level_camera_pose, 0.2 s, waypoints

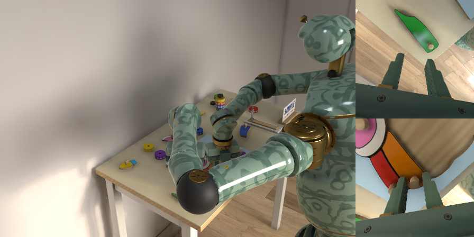R 132 798 1020, 0 100 0, 98 0 20, 25. L 6 701 874, 0 100 -1, 99 0 -14, 35. Base. Camera 826, -1 49 87, 100 3 0
R533699505500600500598500520025 L502675468500600499599500486035 B500500500

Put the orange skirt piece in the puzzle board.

R533700505500600500598500520025 L502675469
